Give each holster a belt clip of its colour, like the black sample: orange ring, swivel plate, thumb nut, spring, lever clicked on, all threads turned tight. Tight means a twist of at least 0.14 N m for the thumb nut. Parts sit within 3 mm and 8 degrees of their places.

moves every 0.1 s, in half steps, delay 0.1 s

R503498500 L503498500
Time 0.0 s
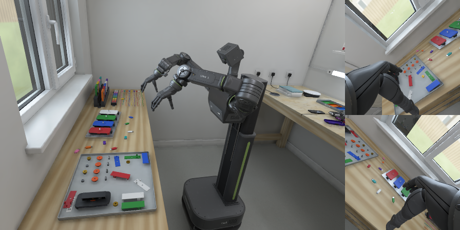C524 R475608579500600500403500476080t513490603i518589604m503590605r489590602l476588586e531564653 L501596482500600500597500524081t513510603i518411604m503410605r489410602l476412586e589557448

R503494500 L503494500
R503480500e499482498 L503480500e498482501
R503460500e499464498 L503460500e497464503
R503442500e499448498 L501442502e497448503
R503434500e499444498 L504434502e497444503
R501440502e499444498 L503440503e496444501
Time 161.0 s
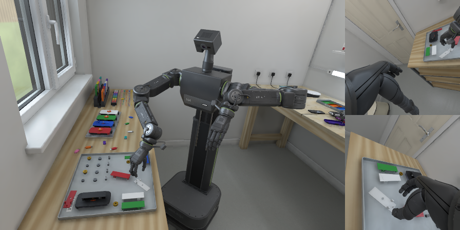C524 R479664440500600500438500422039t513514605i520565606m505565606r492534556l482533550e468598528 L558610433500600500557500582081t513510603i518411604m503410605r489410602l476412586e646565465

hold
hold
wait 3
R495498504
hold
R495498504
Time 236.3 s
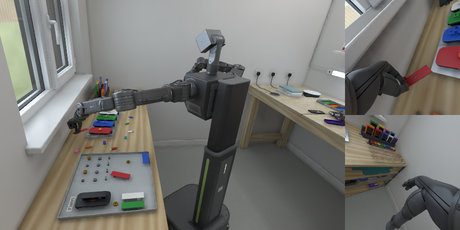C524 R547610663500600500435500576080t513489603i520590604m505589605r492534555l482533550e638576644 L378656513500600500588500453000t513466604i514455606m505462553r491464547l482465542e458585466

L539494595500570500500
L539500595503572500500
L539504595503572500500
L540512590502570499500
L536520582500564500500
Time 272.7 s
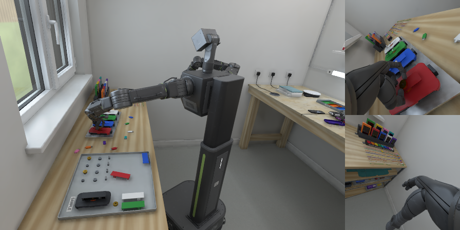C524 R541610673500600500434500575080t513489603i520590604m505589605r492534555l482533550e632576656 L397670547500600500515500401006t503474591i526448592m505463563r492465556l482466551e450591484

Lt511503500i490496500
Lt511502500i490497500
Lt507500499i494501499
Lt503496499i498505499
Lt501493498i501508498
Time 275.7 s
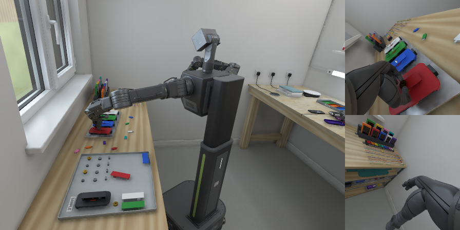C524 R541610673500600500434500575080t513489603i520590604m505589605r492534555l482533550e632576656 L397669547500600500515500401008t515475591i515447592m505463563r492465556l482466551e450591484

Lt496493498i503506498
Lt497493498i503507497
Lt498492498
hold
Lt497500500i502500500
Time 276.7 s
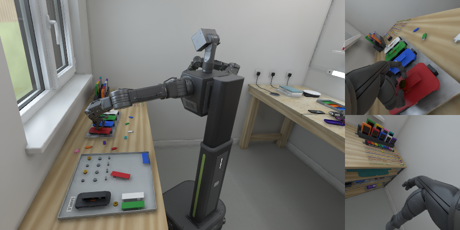C524 R541610673500600500434500575080t513489603i520590604m505589605r492534555l482533550e632576656 L397670547500600500515500401008t504475590i526447592m505463563r492465556l482466551e450591484

Lt511503500i491497500
Lt506500500i494502500
Lt502496499i498506499
Lt500493498i500509498
Lt499493499i501508498
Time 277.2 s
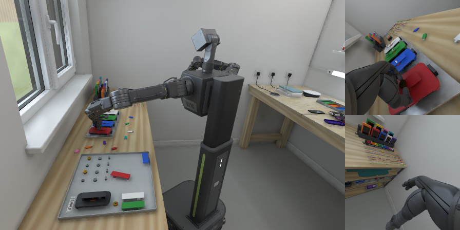C524 R541610673500600500434500575080t513489603i520590604m505589605r492534555l482533550e632576656 L397670547500600500515500401011t516477590i514445592m505463563r492465556l482466551e450591484

Lt498495499
Li502505498
Lt497494498i503506498
Lt496494498i503506498
Lt496493498i503506498
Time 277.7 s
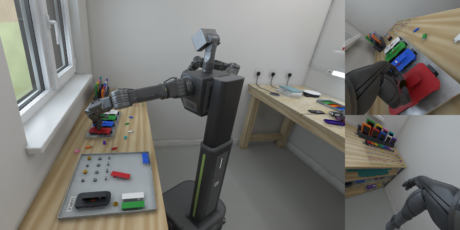C524 R541610673500600500434500575080t513489603i520590604m505589605r492534555l482533550e632576656 L397669547500600500515500401008t514475591i516448592m505463563r492465556l482466551e450591484

Lt497493498i503507497
Lt497492498
Li501507497
Lt497499500i502501500
Lt496502500i502498500
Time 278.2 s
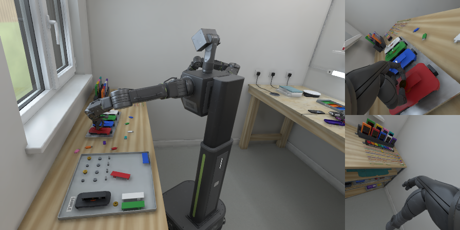C524 R541610673500600500434500575080t513489603i520590604m505589605r492534555l482533550e632576656 L397669546500600500515500401004t507473590i523450592m505463563r492465556l482466551e450591484

Lt496503500i503496500
Lt499503500i501496500
Lt505503500i496495500
Lt510503500i491496500
Lt512503500i490497500
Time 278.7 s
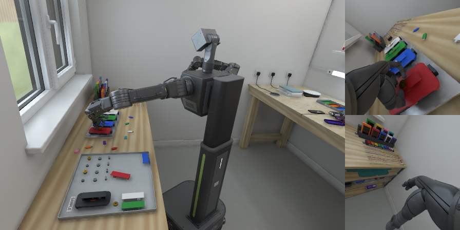C524 R541610673500600500434500575080t513489603i520590604m505589605r492534555l482533550e632576656 L397670547500600500515500401010t505476590i525445592m505463563r492465556l482466551e450591484

Lt508501500i493500500
Lt504497499i497504499
Lt501494499i500508499
Lt500493498i501509498
Lt498495499
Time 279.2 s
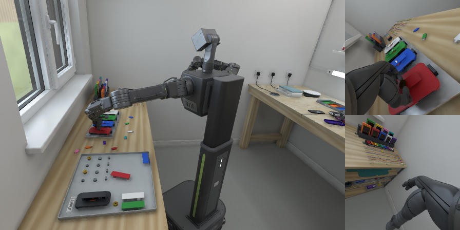C524 R541610673500600500434500575080t513489603i520590604m505589605r492534555l482533550e632576656 L397670547500600500515500401009t516476590i515446591m505463563r492465556l482466551e450591484

hold
Lt497495499i502506498
Lt496494498i503506497
Lt496494498i504506497
Lt496493498i504507497
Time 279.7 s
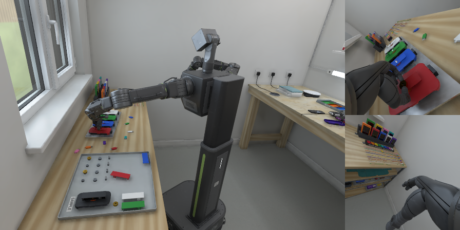C524 R541610673500600500434500575080t513489603i520590604m505589605r492534555l482533550e632576656 L397669547500600500515500401007t514475591i516448592m505463563r492465556l482466551e450591484

Lt497493498
Lt497492499i501507498
Lt499492498i500507498
Lt497500500i503500500
Lt496503500i503496500
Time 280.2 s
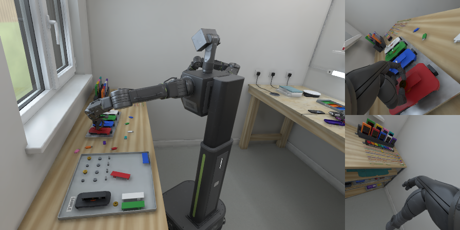C524 R541610673500600500434500575080t513489603i520590604m505589605r492534555l482533550e632576656 L397669546500600500515500401004t506473591i523450592m505463563r492465556l482466551e450590484

hold
Lt502504500i498495500
Lt508504500i493495500
Lt512503500i489496500
Lt510501500i491499500
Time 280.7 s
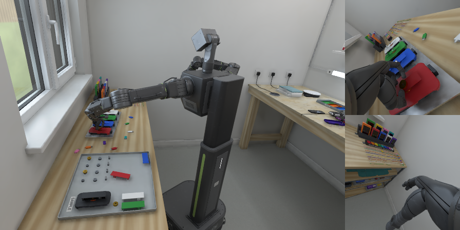C524 R541610673500600500434500575080t513489603i520590604m505589605r492534555l482533550e632576656 L397670547500600500515500401011t507477590i523444592m505463563r492465556l482466551e450591484

Lt506498499i496503499
Lt502495499i500507499
Lt500493498i501509498
Lt499494499
Lt498495499
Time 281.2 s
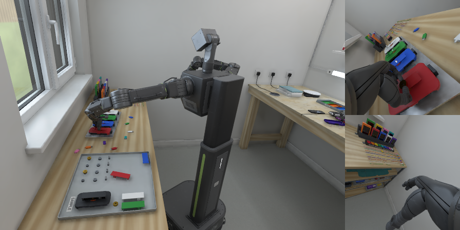C524 R541610673500600500434500575080t513489603i520590604m505589605r492534555l482533550e632576656 L397669547500600500515500401008t516475590i515447592m505463563r492465556l482466551e450591484

Lt497495499i502506498
Lt496495498i503506497
Lt496494498i504507497
Lt496494498i503507497
Lt496493498i502507497
Lt497492498i501507497
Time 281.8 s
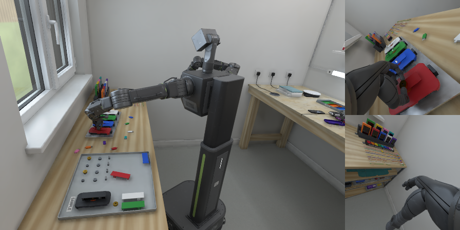C524 R541610673500600500434500575080t513489603i520590604m505589605r492534555l482533550e632576656 L397669547500600500515500401007t511475590i520448592m505463563r492465556l482466551e450591484

hold
Lt497499500i503501500
Lt496502500i503498500
Lt496503500i503496500
Lt500503500i500496500
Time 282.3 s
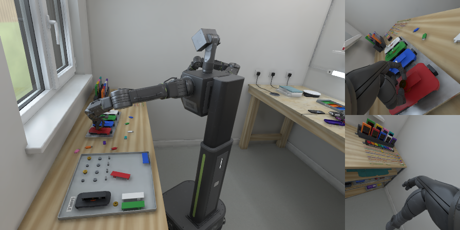C524 R541610673500600500434500575080t513489603i520590604m505589605r492534555l482533550e632576656 L397669546500600500515500401005t505473590i525450592m505463563r492465556l482466551e450591484

Lt506504500i495495500
Lt511504500i490496500
Lt511503500i490497500
Lt507500500i494501500
Lt503496499i498505499
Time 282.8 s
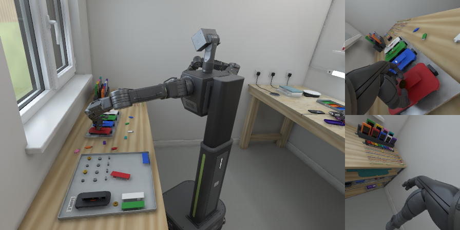C524 R541610673500600500434500575080t513489603i520590604m505589605r492534555l482533550e632576656 L397670547500600500515500401013t513479590i517443592m505463563r492465556l482466551e450591484

Lt501493499i501508498
Lt499493499i501508498
hold
Lt498495499i501506498
Lt497495498i502506497
Lt496495498i503507497
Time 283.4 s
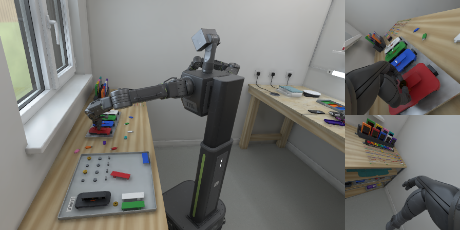C524 R541610673500600500434500575080t513489603i520590604m505589605r492534555l482533550e632576656 L397669547500600500515500401008t515475590i515447592m505463563r492465556l482466551e450591484

Lt496494498i504507497
Lt496493499i504507498
Lt497492499i503508498
Lt498492498
Lt496498500i502502500
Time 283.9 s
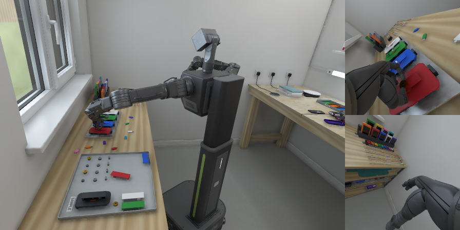C524 R541610673500600500434500575080t513489603i520590604m505589605r492534555l482533550e632576656 L397669546500600500515500401006t509474591i522449592m505463563r492465556l482466551e450590484

Lt496501500i502499500
Lt496503500i503496500
Lt499503500
Lt504503500i497495500
Lt509504500i492495500
